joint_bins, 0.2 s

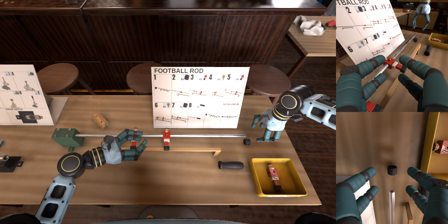R joints 61 73 -84 97 79 -69 -154, 433 -393 109, 0 1 -100, -100 1 0, 50, tips 19 -33 131, 19 33 131, -19 33 131, -19 -32 131. L joints -32 15 2 123 84 -55 12, 368 99 165, 49 -83 -27, -86 -51 0, 22, tips 19 19 131, 19 -19 131, -19 -19 131, -19 19 131. Torso joints 821. Base. Head 0 54. Camera 124 -1 691, 58 0 -81, 0 -100 0

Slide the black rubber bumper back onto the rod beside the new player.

128 128 128 128 128 128 128 114 128 128 128 128 128 128 128 128 128 128 128 128 119 132 142 131 141 122 122 51 128 128 128 128 128 128 128 128 128 128 128 128 128 128 128 128 128 128
